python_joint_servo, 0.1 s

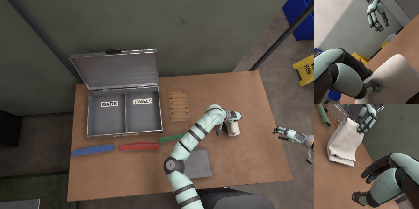R joints 101 96 -118 126 21 -2 70, 456 -241 962, 24 24 -94, 67 66 34, 28, tips 13 19 104, 18 60 105, 3 59 105. L joints 71 35 -47 80 118 -69 -21, 550 -18 985, 4 -28 -96, -9 96 -28, 3, tips 13 -26 105, 19 -42 105, 3 -41 106. Torso joints 238. Base. Camera 339 402 1891, 34 -4 -94, -9 -100 0
right.servo_j([1.770, 1.677, -2.056, 2.207, 0.360, -0.037, 1.219])
right.gripper.move(0.028)
right.move_thumb(0.013, 0.019, 0.104)
right.move_index(0.018, 0.060, 0.105)
right.move_middle(0.003, 0.059, 0.105)
left.servo_j([1.243, 0.603, -0.813, 1.388, 2.057, -1.210, -0.363])
left.gripper.move(0.003)
left.move_thumb(0.013, -0.026, 0.105)
left.move_index(0.019, -0.042, 0.105)
left.move_middle(0.003, -0.041, 0.106)
torso.move(0.238)
base.move(0.000, 0.000, 0.000)

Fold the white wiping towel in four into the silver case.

right.move_thumb(0.012, 0.018, 0.104)
left.servo_j([1.172, 0.624, -0.781, 1.409, 2.067, -1.190, -0.431])
left.gripper.move(0.000)
left.move_thumb(0.017, -0.061, 0.088)
left.move_index(0.014, -0.017, 0.091)
left.move_middle(0.005, -0.029, 0.099)
